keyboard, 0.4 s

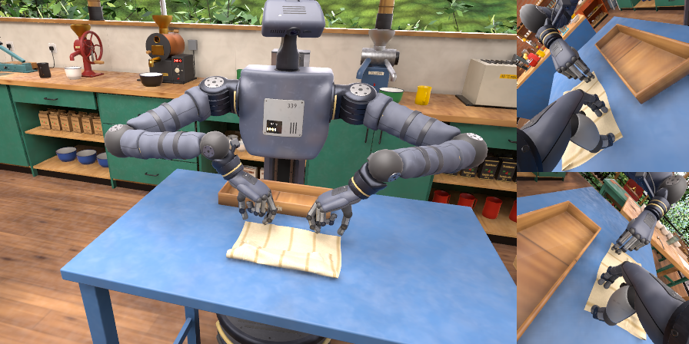R 4 504 816, 0 100 0, 96 0 -26, 41, tips 15 18 124, 24 75 126, 7 75 125, -10 40 66, -22 39 59. L 192 503 765, 0 100 0, 97 0 -26, 41, tips 15 -19 125, 24 -75 125, 6 -75 125, -10 -40 66, -22 -39 60. Base. Camera 533, 1 42 91, 100 -2 0

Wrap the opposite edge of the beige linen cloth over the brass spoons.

R> f2 x5 thumb 0 4 0 index 0 -5 0 middle 0 -4 0 L> f2 x5 thumb 0 -5 0 index 0 5 0 middle 0 5 0
